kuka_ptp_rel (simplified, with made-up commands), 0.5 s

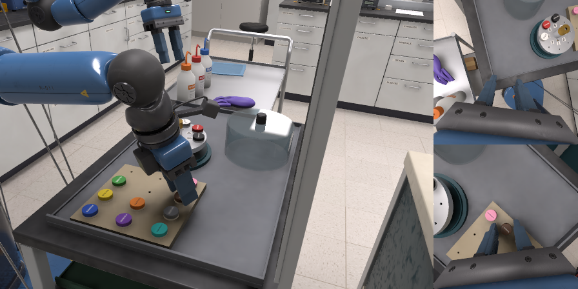R joints 14 8 91 15 -87 129, 531 -274 46, 26 19 -95, 61 -79 0, 34. L joints -6 -3 124 11 -104 152, 449 133 158, 27 -22 -94, -62 -78 0, 40. Torso joints 833. Base. Camera 591 -760 417, -1 87 -50, 100 5 6

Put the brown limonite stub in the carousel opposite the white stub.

R: PTP_REL {A1 0.02, A2 0.07, A3 -0.87, A4 0.10, A5 0.72, A6 -0.28}
R: GRIP(16.1)
